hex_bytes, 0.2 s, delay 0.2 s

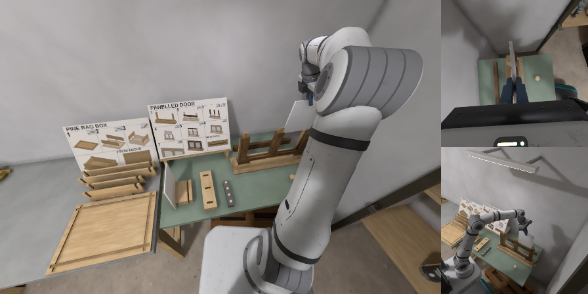R 402 344 594, 41 91 8, 20 0 -98, 6. Base. Camera 766, 0 73 68, 100 0 0

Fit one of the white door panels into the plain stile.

7637F8958800800800FFF800800800
